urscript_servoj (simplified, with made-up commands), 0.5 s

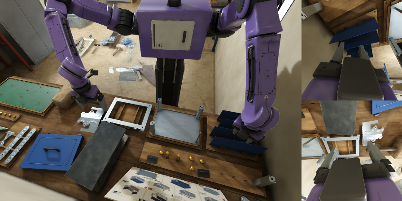R joints 148 52 20 111 -43 -75 53, 467 -331 242, 0 0 -100, 0 -100 0, 94. L joints 132 -3 -9 93 9 -56 -27, 507 335 181, -15 22 -96, -67 -74 -6, 47. Torso joints 817. Base. Camera 815 8 765, -61 -12 -78, -14 99 -4
right: servoj([2.5770, 0.9105, 0.3474, 1.9294, -0.7570, -1.3144, 0.9228])
right: rq_move(0)
left: servoj([2.3060, -0.0526, -0.1609, 1.6191, 0.1503, -0.9783, -0.4661])
left: rq_move(129)
set_torso([0.817])
set_base([0.000, 0.000, 0.0000])

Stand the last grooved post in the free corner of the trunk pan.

right: servoj([2.5763, 0.9102, 0.3477, 1.9288, -0.7560, -1.3149, 0.9225])
left: servoj([2.0436, -0.0819, -0.3978, 1.2181, 0.4030, -1.0500, 0.2626])
set_base([0.000, 0.000, -0.0001])
